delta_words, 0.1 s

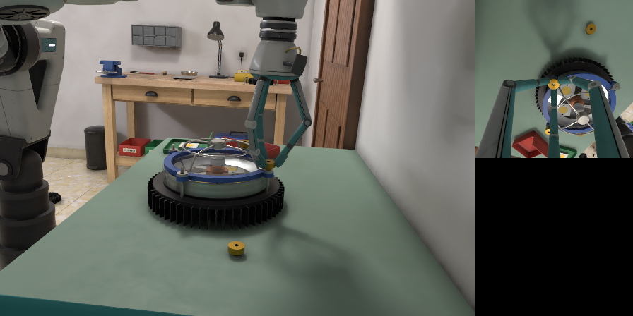R 64 192 650, 0 100 0, -98 0 18, 18, tips 0 -16 199, 13 8 199, -13 8 199. Base. Camera 294, 1 28 96, 100 -4 0

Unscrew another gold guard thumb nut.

R up 1 ccw 21 close 15t500515495i483486492m520489491 B500500500
